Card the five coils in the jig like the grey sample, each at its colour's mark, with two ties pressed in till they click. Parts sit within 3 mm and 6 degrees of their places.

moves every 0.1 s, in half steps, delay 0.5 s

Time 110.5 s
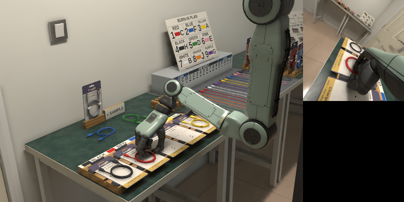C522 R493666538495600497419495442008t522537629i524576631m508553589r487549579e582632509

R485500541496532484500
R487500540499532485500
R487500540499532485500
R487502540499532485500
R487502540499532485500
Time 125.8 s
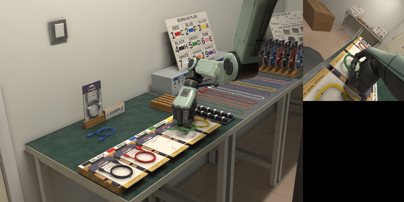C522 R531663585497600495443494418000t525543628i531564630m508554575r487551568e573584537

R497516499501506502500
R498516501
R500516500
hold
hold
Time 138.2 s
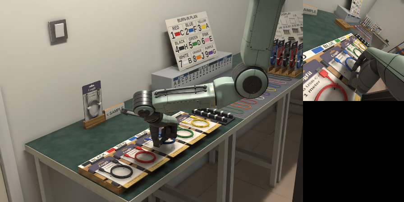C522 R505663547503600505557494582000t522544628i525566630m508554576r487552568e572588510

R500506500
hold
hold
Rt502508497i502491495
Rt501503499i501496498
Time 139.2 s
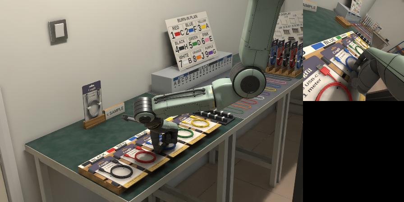C522 R505669547503600505558494581000t523544628i525566630m508554576r487552568e571588510

Rt500493501i499508500m500499503r500499502
Rt500490501i499510500m500499507r500498506
Rt500489501m500500507r500499506
Rt499492501i499503500m500500507r500499507
Rt499494501m500500507r500499506
Rt498497500m500500506r500498505
Rt498498499
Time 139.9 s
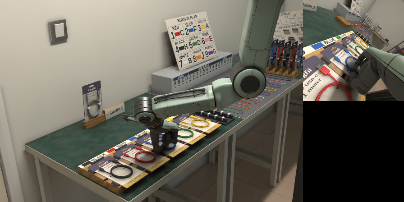C522 R505669547503600505558494581007t523537628i524574631m508553579r487551570e571588510

Rt498500499
Rt498501499
hold
Rt498502500
hold
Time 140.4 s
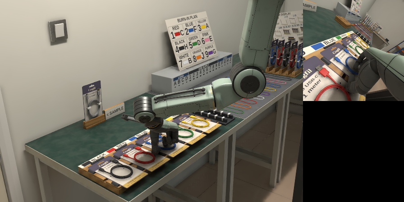C522 R505669547503600505558494581016t523530628i523577631m508553589r487548579e571588510

Rt498502500
Rt498502500
hold
Rt498502501
Rt498501502
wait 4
R502502499
R502480499t499499501
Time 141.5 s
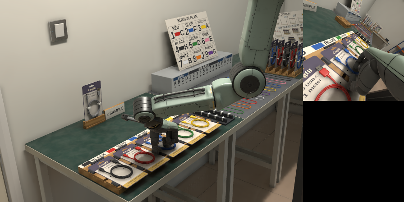C522 R505668547503600505558494581012t522534629i523577631m508553589r487548579e571588510

R504454503
R518446518499500503500t501500500
R542454539497502504500t501501499
R561472557496504505500t501502499
R571492567494506505500
R574500570494506505500
R571500569495504507500
R571502567496504506500
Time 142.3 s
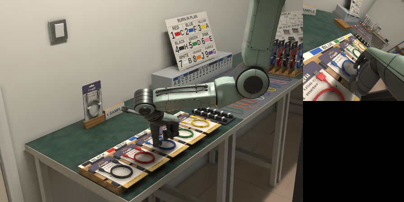C522 R509658551501600503558496581012t522534629i523577631m508553589r487548579e578588509

R571502564498504505500
R571502564500504504500
R570500565503506505500
R572500566505506504500
R572502566506504504500
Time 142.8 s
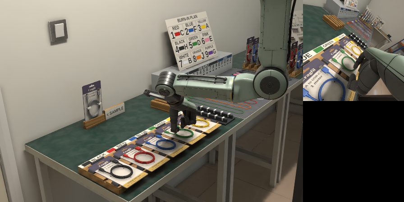C522 R529657569495600496562506578010t522535629i523577631m508553589r487548579e591588504

R572502566506504504500
R573500568506506504500
R574500570507506501500
R574502570509506500500
R576502569511508499500
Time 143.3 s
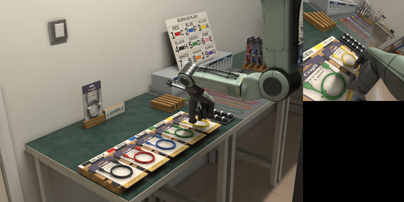C522 R547657586490599495564510576010t522535629i523577631m508553589r487548579e592587497

R576500569512508496500
R574500570512506496500
R573502568510506497500
R564510559510506497500
R543528541508506498500
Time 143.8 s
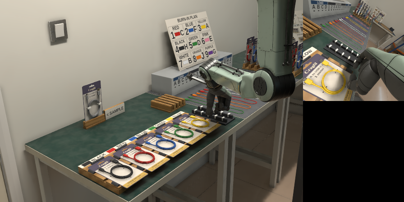C522 R569658606486599501568509573010t522535629i523577631m508553589r487548579e585588499

R522534520
R508518507
R501504502
hold
R500500500502500499500
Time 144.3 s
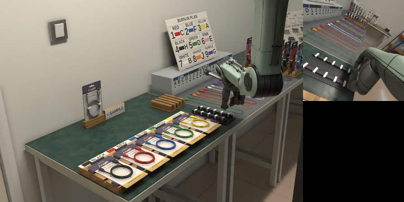C522 R586660622487599509572503570010t522535629i523577631m508553589r487548579e582589509

hold
hold
R494512505
R488524511
R491526509
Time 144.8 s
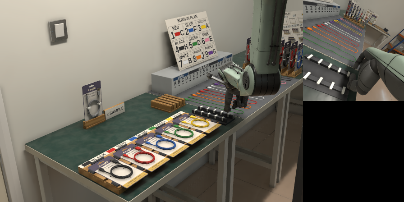C522 R588664624488599510572501569010t522535629i523577631m508553589r487548579e582589510

R496522502
R499512498
hold
hold
R500500500t500502500i500497500
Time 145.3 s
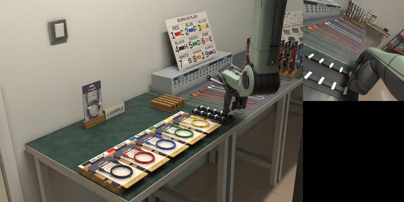C522 R586667625488599511572501569010t522535629i523577631m508553589r487548579e582588513

Rt500504500i500495500
hold
Rt500503500i500495500
Rt500497500i500495500
Rt500497500i500495500
